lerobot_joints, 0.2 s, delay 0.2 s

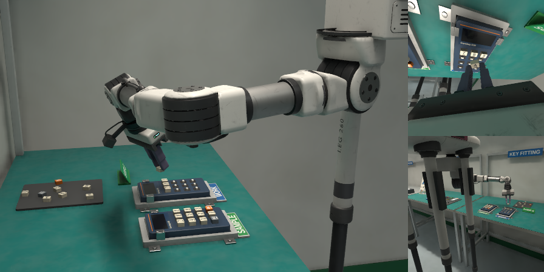R joints -17 87 93 105 -113 -79 74, 550 -322 96, -43 -17 -89, 37 -93 0, 17. Torso joints 653. Base. Camera 844 863 508, -32 -91 -27, -94 33 0
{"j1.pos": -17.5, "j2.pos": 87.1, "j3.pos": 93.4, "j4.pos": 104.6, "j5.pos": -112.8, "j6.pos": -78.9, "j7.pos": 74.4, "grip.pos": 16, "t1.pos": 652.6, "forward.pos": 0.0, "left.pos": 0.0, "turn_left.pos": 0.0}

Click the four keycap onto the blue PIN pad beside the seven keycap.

{"j1.pos": -14.0, "j2.pos": 85.3, "j3.pos": 96.1, "j4.pos": 105.4, "j5.pos": -111.7, "j6.pos": -87.8, "j7.pos": 95.5, "grip.pos": 0, "t1.pos": 653.3, "forward.pos": -0.2, "left.pos": -0.2, "turn_left.pos": 0.0}
